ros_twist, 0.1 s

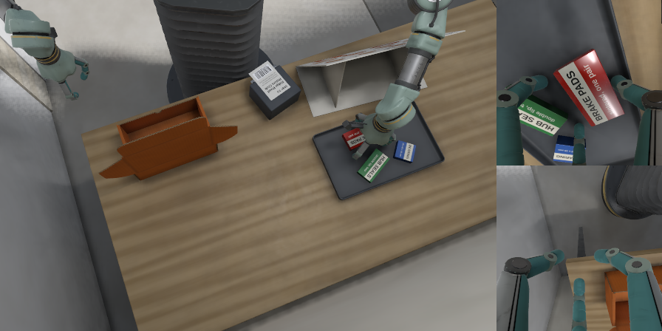R 394 -358 947, 0 -1 -100, 20 98 -1, 50, tips 0 -33 146, 29 16 146, -29 17 147. L 440 514 822, 0 0 -100, -87 -50 0, 99, tips 0 58 147, 50 -29 147, -50 -29 147. Base. Camera 869 157 1956, -27 0 -96, -9 100 2

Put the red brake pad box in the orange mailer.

right_twist: {linear: {x: 0.000, y: 0.000, z: 0.000}, angular: {x: 0.00, y: 0.00, z: 0.00}}
right_gripper: {position: 0.050}
right_thumb: {thumb_x: 0.000, thumb_y: 0.000, thumb_z: 0.000}
right_index: {index_x: 0.000, index_y: 0.000, index_z: 0.000}
right_middle: {middle_x: 0.000, middle_y: 0.000, middle_z: 0.000}
left_twist: {linear: {x: 0.000, y: 0.000, z: 0.000}, angular: {x: 0.00, y: 0.00, z: 0.00}}
left_gripper: {position: 0.099}
left_thumb: {thumb_x: 0.000, thumb_y: 0.000, thumb_z: 0.000}
left_index: {index_x: 0.000, index_y: 0.000, index_z: 0.000}
left_middle: {middle_x: 0.000, middle_y: 0.000, middle_z: 0.000}
cmd_vel: {linear: {x: 0.000, y: 0.000}, angular: {z: 0.00}}
